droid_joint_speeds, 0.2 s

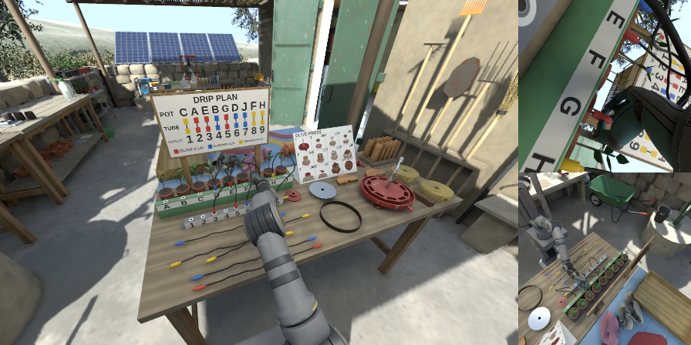R joints -8 58 -31 75 -13 -38 -34, 751 -137 962, 74 -61 -27, 67 71 22, 2, tips 13 28 90, 16 47 92, 5 38 53. Torso joints 522. Base. Head -20 34. Camera 22 129 1513, 78 -28 -57, -34 -94 0

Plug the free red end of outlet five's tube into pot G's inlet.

[0.00, -0.05, 0.00, 0.00, -0.03, 0.02, 0.01, 1.00, -0.001, 0.017, -0.010, 0.002, -0.015, -0.011, 0.000, 0.000, 0.000, 0.000, 0.000, 0.000, 0.00, 0.00, 0.00]
